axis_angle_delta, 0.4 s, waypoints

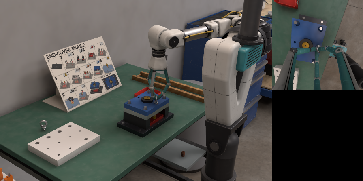R 435 -231 992, 0 1 -100, -95 30 0, 0, tips 0 -8 196, 4 3 196, -5 -1 196. Base. Camera -413 1047 1735, 55 -73 -42, -79 -61 3

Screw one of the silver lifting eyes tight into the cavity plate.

position: 0.0 -0.2 0.0; rotation: 0.00 0.00 -1.00 53.3; gripper: 0.4; thumb: 0.0 1.1 -0.4; index: -1.3 -0.8 -0.5; middle: 1.6 -0.5 -0.6
